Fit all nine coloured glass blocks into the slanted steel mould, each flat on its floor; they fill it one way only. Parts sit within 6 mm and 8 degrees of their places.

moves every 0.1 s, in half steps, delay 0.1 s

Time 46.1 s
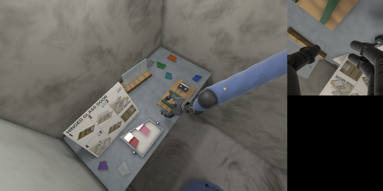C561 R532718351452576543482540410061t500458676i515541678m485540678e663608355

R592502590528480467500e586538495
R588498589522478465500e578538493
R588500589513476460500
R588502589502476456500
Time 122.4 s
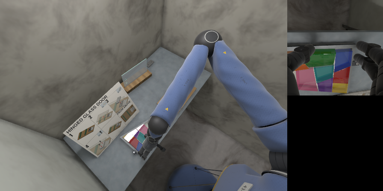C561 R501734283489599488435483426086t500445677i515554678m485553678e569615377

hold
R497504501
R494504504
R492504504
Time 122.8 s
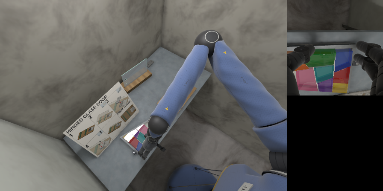C561 R501734283489599488435483426086t500445677i515554678m485553678e570615377

R494502500
R496502501
R497500501
R497502501
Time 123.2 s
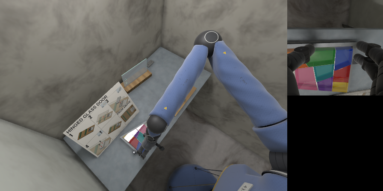C561 R499734284489599488435483426086t500445677i515554678m485553678e570615377

R496502501
hold
R498502499
R501500498
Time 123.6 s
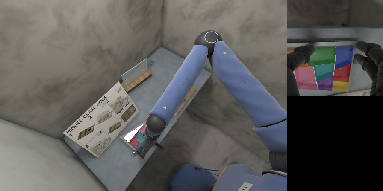C561 R499735285489599487434483426086t500445677i515554678m485553678e570616377

hold
hold
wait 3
R499482496t500501500i500499500
R498460493
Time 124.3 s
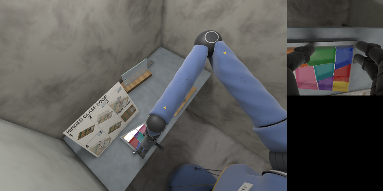C561 R499734285489599487435483426086t500445677i515554678m485553678e570616377

R493438477503500497500
R488426456507500498500e462432457
R486428442515502518500
R488436441521502539500
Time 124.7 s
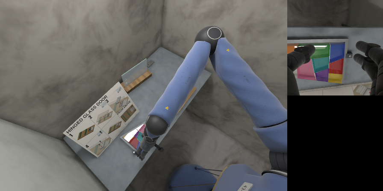C561 R498723280489599490434485426085t500445677i515553678m485553678e567606373

R493448451518502546500
R494460460513502542500
R496470469509502530500
R494478475504502518500
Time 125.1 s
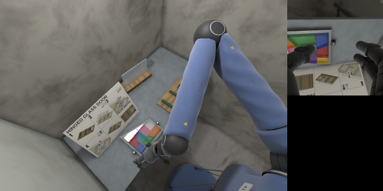C561 R495710271461592502439475425085t500446677i515553678m485553678e561595365

R497488484
R500498494501500503500
hold
hold
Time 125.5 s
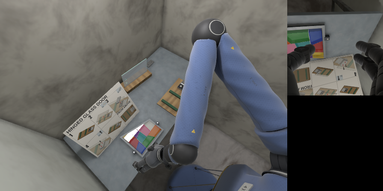C561 R494707268453588504440472425085t500446677i515553678m485553678e558591361

hold
hold
hold
hold
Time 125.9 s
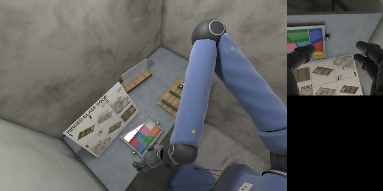C561 R494707268453588504441472425085t500446677i515553678m485553678e558591361

hold
hold
hold
hold
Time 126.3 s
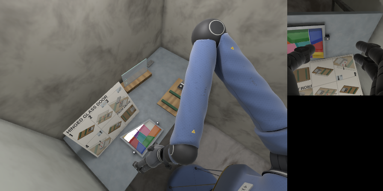C561 R494707268453588504441472425085t500446677i515553678m485553678e558591361

done
